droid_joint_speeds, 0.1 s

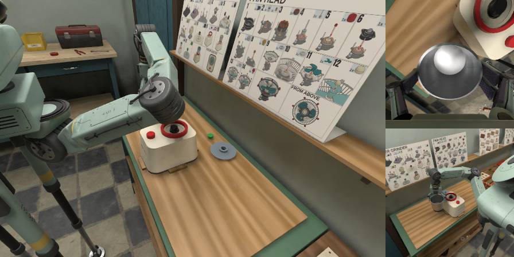R joints 36 111 -66 111 -61 102 123, 585 178 232, 0 1 -100, -64 -77 -1, 114. Torso joints 618. Base. Camera 365 -591 615, 40 71 -58, 88 -47 3

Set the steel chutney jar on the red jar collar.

[0.56, -0.04, 0.33, -0.09, 0.10, 0.33, -0.49, 0.12, 0.002, 0.000, 0.000, 0.00]
